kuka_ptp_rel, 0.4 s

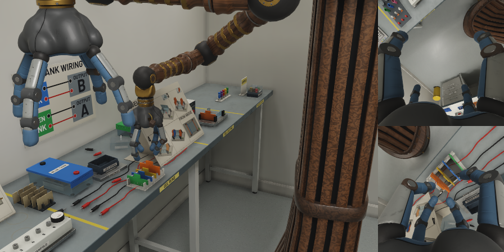R joints 36 56 -103 108 54 -90 88, 542 -32 123, 0 0 -100, 98 -21 0, 45, tips 0 -32 179, 73 0 179, 0 33 179, -25 0 179. L joints -5 93 79 118 -98 -98 -24, 403 634 498, 0 0 -100, 0 -100 0, 195, tips 0 110 179, 110 0 179, 0 -110 179, -110 0 179. Torso joints 562. Base. Camera 29 1175 702, 26 -90 -35, -96 -27 -2

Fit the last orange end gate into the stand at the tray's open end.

R: PTP_REL {A1 0.20, A2 -0.82, A3 -0.09, A4 -0.54, A5 -0.78, A6 0.10, A7 -0.59}
R: GRIP(45.7)
